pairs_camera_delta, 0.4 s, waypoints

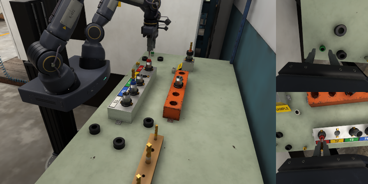R 62 -233 1006, -1 85 53, -31 50 -81, 7. L 109 -325 1381, 0 85 53, -31 51 -81, 44. Base. Camera 1369, 1 -85 -53

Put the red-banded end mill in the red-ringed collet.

R: position x=-1 y=+19 z=+13 grip=-7 | L: position x=+0 y=+19 z=+10 | base forward=+0 left=+0 turn_left=+0.0
